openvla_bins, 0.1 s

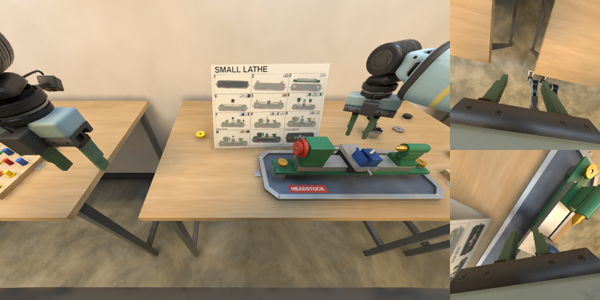R 424 -55 489, 11 80 59, 75 33 -58, 31. L -297 29 318, 0 68 73, 100 0 1, 69. Base. Head 0 46. Camera 442, 0 -69 -72

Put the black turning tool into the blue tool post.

122 127 135 124 107 125 71 128 128 128 128 128 128 159 128 128 128 128 128
